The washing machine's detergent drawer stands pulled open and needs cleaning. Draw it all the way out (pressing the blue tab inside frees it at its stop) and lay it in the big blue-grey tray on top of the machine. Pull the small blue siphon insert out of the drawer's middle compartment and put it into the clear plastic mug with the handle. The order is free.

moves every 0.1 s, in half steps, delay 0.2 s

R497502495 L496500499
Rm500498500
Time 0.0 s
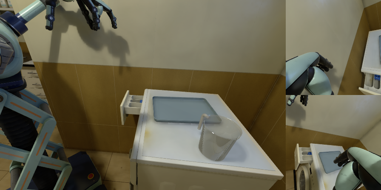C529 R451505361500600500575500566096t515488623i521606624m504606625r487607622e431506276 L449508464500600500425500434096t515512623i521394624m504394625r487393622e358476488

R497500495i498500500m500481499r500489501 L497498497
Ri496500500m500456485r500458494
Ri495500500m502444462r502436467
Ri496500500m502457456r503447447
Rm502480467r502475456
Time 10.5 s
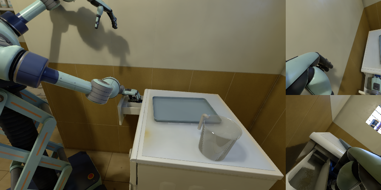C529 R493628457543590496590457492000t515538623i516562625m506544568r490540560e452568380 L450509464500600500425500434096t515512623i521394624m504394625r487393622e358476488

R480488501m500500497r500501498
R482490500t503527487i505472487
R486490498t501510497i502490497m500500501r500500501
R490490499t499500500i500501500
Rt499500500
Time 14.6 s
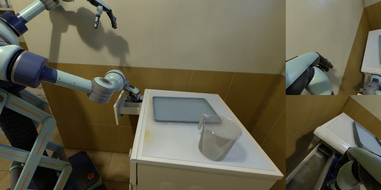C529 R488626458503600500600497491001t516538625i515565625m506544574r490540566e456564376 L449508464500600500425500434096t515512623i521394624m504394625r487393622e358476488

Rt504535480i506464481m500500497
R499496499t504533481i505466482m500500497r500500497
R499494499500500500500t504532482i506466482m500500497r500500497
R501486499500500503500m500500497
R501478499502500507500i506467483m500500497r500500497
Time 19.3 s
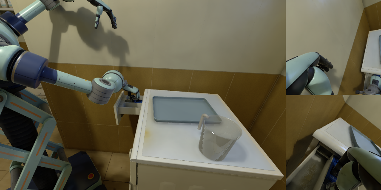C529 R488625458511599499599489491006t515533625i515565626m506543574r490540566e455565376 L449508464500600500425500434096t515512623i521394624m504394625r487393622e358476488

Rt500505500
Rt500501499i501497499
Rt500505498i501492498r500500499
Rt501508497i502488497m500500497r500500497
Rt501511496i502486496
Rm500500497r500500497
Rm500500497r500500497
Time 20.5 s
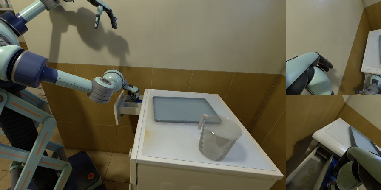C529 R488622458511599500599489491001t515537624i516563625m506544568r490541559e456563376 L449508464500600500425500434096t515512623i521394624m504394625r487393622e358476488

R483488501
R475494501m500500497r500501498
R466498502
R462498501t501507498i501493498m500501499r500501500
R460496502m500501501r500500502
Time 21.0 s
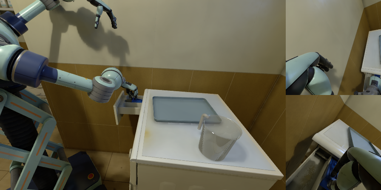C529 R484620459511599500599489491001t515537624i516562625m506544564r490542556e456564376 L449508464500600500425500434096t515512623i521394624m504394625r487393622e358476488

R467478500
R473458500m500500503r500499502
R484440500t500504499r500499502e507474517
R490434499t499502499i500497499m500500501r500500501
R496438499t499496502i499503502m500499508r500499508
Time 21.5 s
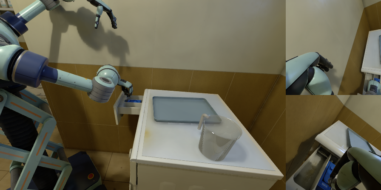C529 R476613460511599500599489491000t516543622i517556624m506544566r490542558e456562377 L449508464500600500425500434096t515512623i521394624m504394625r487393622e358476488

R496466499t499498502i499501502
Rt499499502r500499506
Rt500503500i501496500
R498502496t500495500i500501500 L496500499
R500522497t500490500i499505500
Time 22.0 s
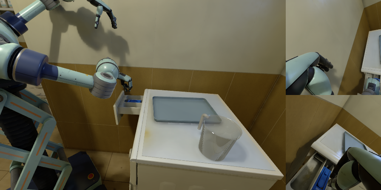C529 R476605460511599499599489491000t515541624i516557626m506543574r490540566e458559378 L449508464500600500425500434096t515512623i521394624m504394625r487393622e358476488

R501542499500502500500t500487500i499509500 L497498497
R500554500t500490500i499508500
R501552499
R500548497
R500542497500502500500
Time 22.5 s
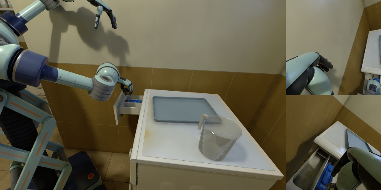C529 R477616460510599499599489490011t515529624i515565625m506543574r490540566e455564378 L449508464500600500425500434096t515512623i521394624m504394625r487393622e358476488

R499536499
R499528499
R497524497e490504515
R497522497e491502516
R498512496
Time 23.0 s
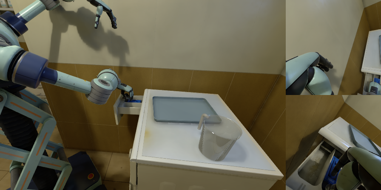C529 R477625460510599499599490489012t515528624i515566626m506543574r490540566e453567379 L449508464500600500425500434096t515512623i521394624m504394625r487393622e358476488

R497506497
hold
R497502497
Rt500501501i500498500
R497504497t500503500i500496499r500500499
R500504497t500508498i501492498m500500497r500500497
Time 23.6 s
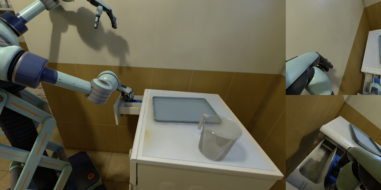C529 R477626460511599499599489489010t515529624i515565625m506543574r490540566e453567379 L449508464500600500425500434096t515512623i521394624m504394625r487393622e358476488

Rt501511497i502489497
Rt501510497m500500497r500500497
Ri501492498m500500497r500500497
Rm500500497
Rm500500497r500500497
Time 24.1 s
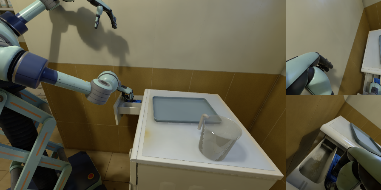C529 R478627460510599499599490489002t515534623i516560624m507543570r490540562e453568379 L449508464500600500425500434096t515512623i521394624m504394625r487393622e358476488

Ri501492498m500500497r500500497
R499494499t501508498m500500497
R499486499m500500497r500501497
R497480497
R497476497m500501498
R499472499m500501498r500501499
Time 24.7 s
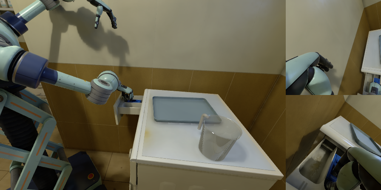C529 R478626460510599499599490489002t515534623i516559625m507544565r490541558e453567378 L449508464500600500425500434096t515512623i521394624m504394625r487393622e358476488

R499468499
R499464499
R497460497
R496456499
R497454497
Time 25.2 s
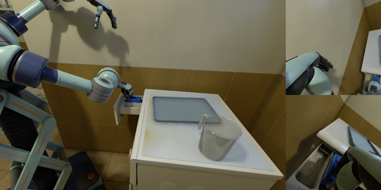C529 R478618460511599499599489489003t515534624i516559625m507545563r490542556e455564378 L449508464500600500425500434096t515512623i521394624m504394625r487393622e358476488

R499450499e506474514
R499454499
R497472497
R497490497
hold
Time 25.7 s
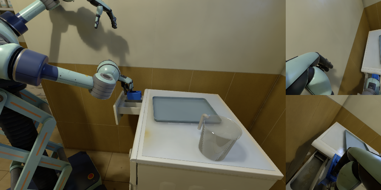C529 R478607460511599499599489490003t515534624i516559625m507545563r490542556e457559378 L449508464500600500425500434096t515512623i521394624m504394625r487393622e358476488

hold
R497480497
R498458496499498501500
R502436489495490503500
R506424481489484506500
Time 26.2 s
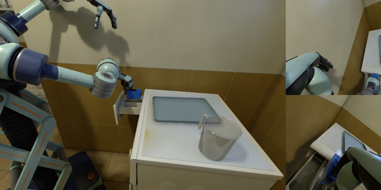C529 R478603460510599499599490490003t515534624i516559625m507545563r490542556e458558378 L449508464500600500425500434096t515512623i521394624m504394625r487393622e358476488

R510416477485478508500e522448496
R512416471481476510500
R520424462479472511500
R528436453479470511500
R538452443479470511500
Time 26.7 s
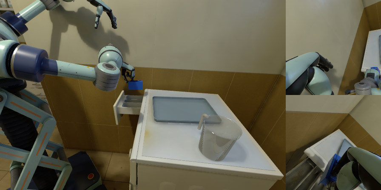C529 R480584454505599487600495508003t515534624i516559625m507545563r490542556e463548375 L449508464500600500425500434096t515512623i521394624m504394625r487393622e358476488

R542464438478470510500
R543474437477470511500
R543476437478470513500e512472462
R544476435479470511500e511470464
R544474435479470511500
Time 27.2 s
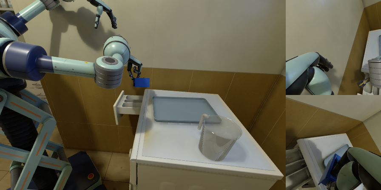C529 R492574437502594467592511537003t515534624i516559625m507545563r490542556e470537359 L449508464500600500425500434096t515512623i521394624m504394625r487393622e358476488

R543476434479470511500
R543476434478470510500
R542478435478470510500
R542476435478470510500
R542476435479470511500
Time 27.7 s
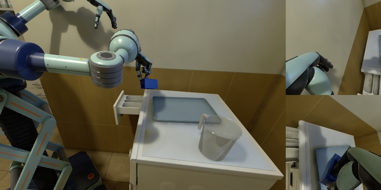C529 R505568419505586449577529557003t515534624i516559625m507545563r490542556e471531346 L449508464500600500425500434096t515512623i521394624m504394625r487393622e358476488

R542476435479470511500
R543476434478470510500
R541478432477470511500e500480494
R540478434477470511500
R540476434478470510500
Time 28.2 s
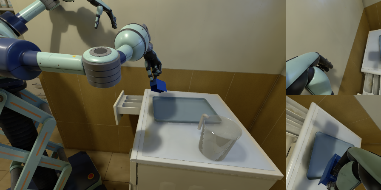C529 R517562402513575435556548567003t515534624i516559625m507545563r490542556e471526338 L449508464500600500425500434096t515512623i521394624m504394625r487393622e358476488

R540478434479470511500
R541478432479470511500
R541478432478468510500
R540478434478468510500
R540478434478470510500
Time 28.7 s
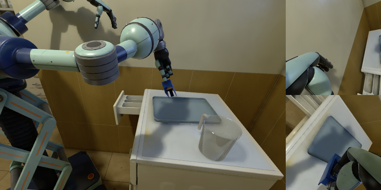C529 R530555384526563427532566568003t515534624i516559625m507545563r490542556e470522332 L449508464500600500425500434096t515512623i521394624m504394625r487393622e358476488

R539476433478470510500
R540478431478470510500
R540478431478470510500
R539478433477470511500e501482520
R539478433478468513500
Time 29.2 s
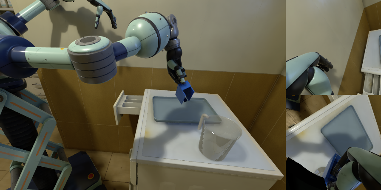C529 R542549367541551424507581558003t515534624i516559625m507545563r490542556e469520328 L449508464500600500425500434096t515512623i521394624m504394625r487393622e358476488

R542478435479468511500
R543486439478470510500
R548498455478470510500
R555510471481470510500
R557522487482474508500
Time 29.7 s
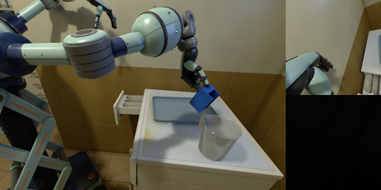C529 R554545352555541427487590541003t515534624i516559625m507545563r490542556e469516327 L449508464500600500425500434096t515512623i521394624m504394625r487393622e358475488

R551526494483478507500
R527518500489486503500
R504506498
hold
hold
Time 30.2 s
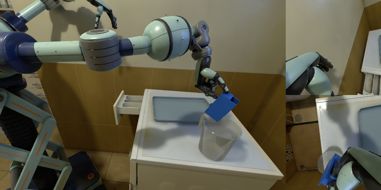C529 R567549350565536433474593525003t515534624i516559625m507545563r490542556e471517340 L449509465500600500425500434096t515512623i521394624m504394625r487393622e358475488

hold
hold
R492500500
hold
hold
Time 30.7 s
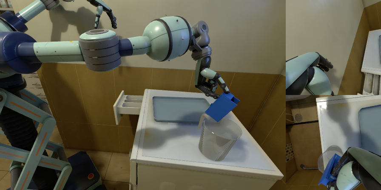C529 R567549350565536433475593525003t515534624i516559625m507545563r490542556e471517340 L449508464500600500425500434096t515512623i521394624m504394625r487393622e358475488

hold
R501510487501486501500i501491497r500501500
R510522480503474503500
R509532478503478503500
R501536487
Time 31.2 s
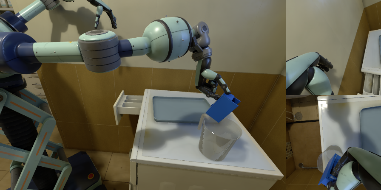C529 R569552349571537440471593523003t515534624i516559625m507545563r490543556e471518337 L449508464500600500425500434096t515512623i521394624m504394625r487393622e358475488

R494540495500496500500
R492538500
R490538499
R493538496
R494540495
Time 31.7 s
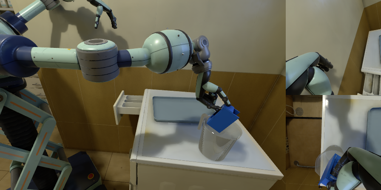C529 R571562348573538443470593522003t515534624i516559625m507545563r490543556e471523334 L449508464500600500425500434096t515512623i521394624m504394625r487393622e358475488

R493536496
R491522498
R490506499
hold
hold
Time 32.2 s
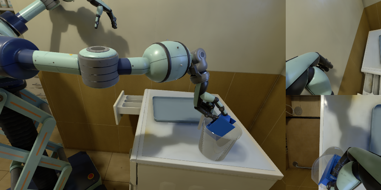C529 R571570347573538443470593522003t515534624i516559625m507545563r490543556e471526334 L449508464500600500425500434096t515512623i521394624m504394625r487393622e358475488

hold
hold
R493498496
R493496496
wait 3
Rt501504499i501496499
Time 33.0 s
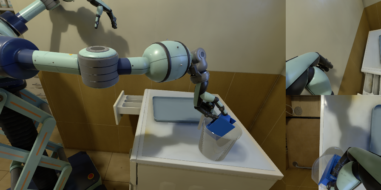C529 R571569347573538444470593522003t515534624i516559625m507545563r490543556e471526334 L449508464500600500425500434096t515512623i521394624m504394625r487393622e358475488

Rt500499500i500499500
Ri500501500
hold
Rt500500499i500501500
Rt500499500i500501500m500500501r500500501
R491494498t500496500i500504500m500500504r500498505
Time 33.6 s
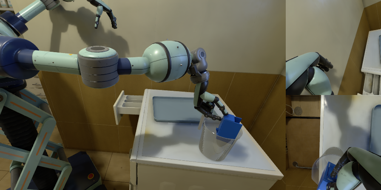C529 R571569347573538444470593522005t515532624i516561625m507545563r490543556e471526334 L449508464500600500425500434096t515512623i521394624m504394625r487393622e358475488

R491484498t500496501i500504500m500499504r500499505
R487466497i500504501m499499507r500499505
R476448497t500498501i499502501m499500504r500499505
R459436498501500499500m500501504e500474492 Le511512499
R439430499m500500502r500499503
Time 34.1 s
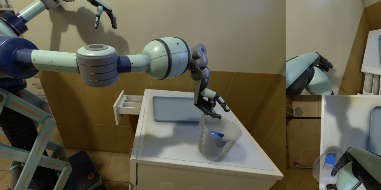C529 R570565347573538444470593522011t515528624i516566625m506543569r490542562e470525333 L449508464500600500425500434096t515512623i521394624m504394625r487393622e358475488

R438442498m500500502
R462468498m500500502
Rm500500502r500500501
Rm500500502
hold
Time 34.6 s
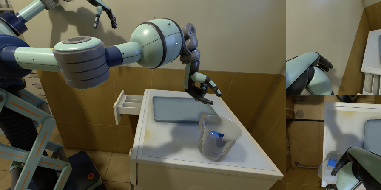C529 R559552347574537444470593523012t515527625i515566626m506544572r490540565e467519320 L449508464500600500425500434096t515512623i521394624m504394625r487393622e358475488

hold
R493498496
hold
R494500498
hold
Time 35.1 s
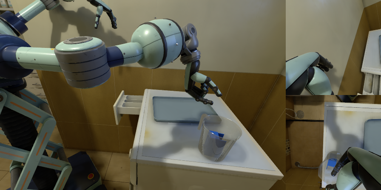C529 R559552347574538444470593523012t515527625i515566626m506544574r490541566e467519321 L449508464500600500425500434096t515512623i521394624m504394625r487393622e358475488

hold
hold
hold
Rt500496501i500505501m500500504
Rt500485502i500518502m499504521r500498511
Rt500472501i502529501m497525543r498509538
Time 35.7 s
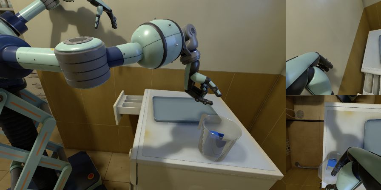C529 R559552347574538444470593523012t515527625i515566626m506544574r490541566e467519320 L449508464500600500425500434096t515512623i521394624m504394625r487393622e358475488

Rt500466498i502529498m496549546r497538554
Rt500473496i506523496m499558530r496564543
R494498498m501535510r498558519
Rm501520500r501528502
Rr501512498
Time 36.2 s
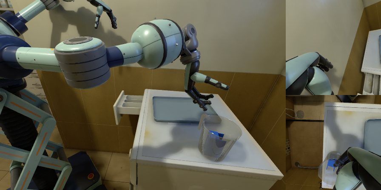C529 R559552347574538444470593523091t515491624i519599626m503594626r487585623e467520320 L449508464500600500425500434096t515512623i521394624m504394625r487393622e358475488

Rr501505499
hold
Rm500501500
hold
hold
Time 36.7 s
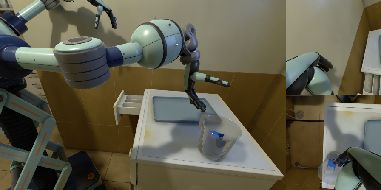C529 R559552347574538444470593523096t515487623i521603625m504606625r488606622e467520320 L449508464500600500425500434096t515512623i521394624m504394625r487393622e358475488

hold
R477502517510512495500t500509502i500498500m500496500r500497500
R457506537518524492500t500512502i500494500m500493500r500493500
R448506547524530492500t500515501i500492500m500490500r500490500
R448506547524530492500t500512500i500493499m500489500r500489500
R448506547524530492500t500510500i500493499m500489500r500489500
R449508546524530492500t500510500i500491500m500489500r500489500
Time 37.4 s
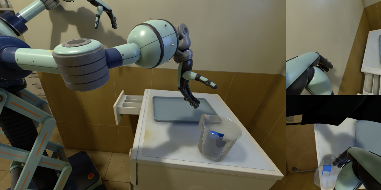C529 R552554353567541438478591536084t515499625i521596626m504600625r488600622e467521319 L449508464500600500425500434096t515512623i521394624m504394625r487393622e358475488

R450506544524530492500t500511500i500490500m500489500r500489500
R450506544524530492500t500511500i500489500m500489500r500489500
R449506546524530492500t500503500i500489500m500488500r500489500
R447506544524530492500t500502500i500495500m500495500r500495500e510504525
R449506543522530490500t500502500i500495500m500495500r500495500e510504528
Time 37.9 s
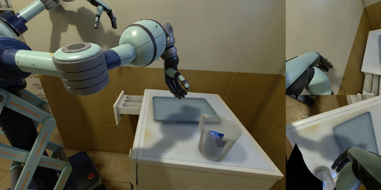C529 R538556365553550432498581558053t515515624i521583625m504583625r488583622e467522319 L449508464500600500425500434096t515512623i521394624m504394625r487393622e358475488

R450506544523530489500e509506526
R450508544524530492500m500499500
R450506544524530492500t501514498i500492499m500495499
R449506543524530492500t500501500i500499500m500499500
R449506543524530492500
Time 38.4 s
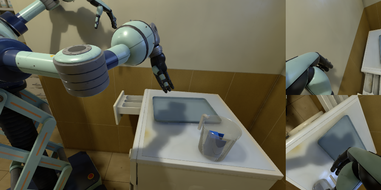C529 R523559379537562431525565572041t515519625i521574625m504575625r488575622e467524319 L449508464500600500425500434096t515512623i521394624m504394625r487393622e358476488

R449506543524530492500m500502501
R449506543524530492500
R449506543524530492500m500501500
R449506543525530490500
R449506543523530489500e509508535
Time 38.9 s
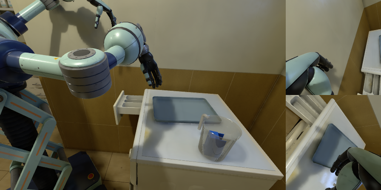C529 R510562391525574437549546574039t515520625i521573625m504574626r488574622e468526322 L449508464500600500425500434096t515512623i521394624m504394625r487393622e358476488

R447508541522530490500
R447506541524530492500
R447510541524530492500
R450510544524530492500
R452512545524530492500
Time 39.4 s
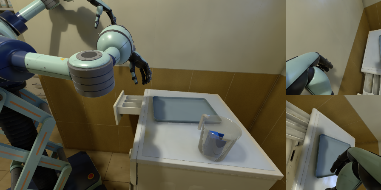C529 R496564403516584449572526565039t515519625i521573625m504574625r488574622e469529328 L449508464500600500425500434096t515512623i521394624m504394625r487393622e358475488

R452516545524530492500
R452518545522530490500e508518558
R455522548522530490500e506510562
R456526549524530492500e505502563
R459528552524530492500e504492565
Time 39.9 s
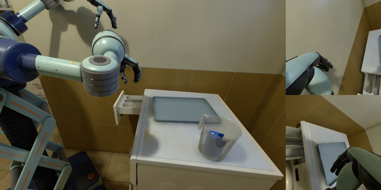C529 R484569415512593464588507546039t515519625i521573625m504574625r488574622e471533340 L449509464500600500425500434096t515512623i521394624m504394625r487393622e358476488

R460534550524530492500e500492572
R461538553525530490500e499490574
R462542555525530490500e495496578
R464544556522530490500e491502583
R465544557522530490500e485500589
